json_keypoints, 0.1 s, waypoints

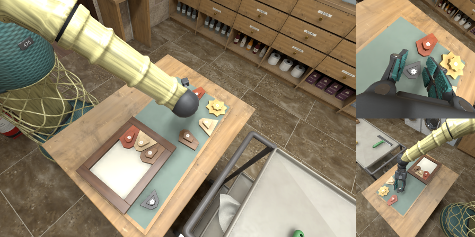R 862 78 71, -7 62 -78, 99 11 0, 47. Camera 944 -376 676, -13 51 -85, 93 36 7
{"arm": {"points": [870.9, 3.1, 165.0, 829.2, 73.9, 71.3, 895.6, 81.5, 71.4]}}

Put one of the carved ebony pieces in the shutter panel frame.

{"arm": {"points": [870.6, 1.6, 159.2, 828.7, 72.1, 65.5, 895.1, 79.9, 65.5]}}
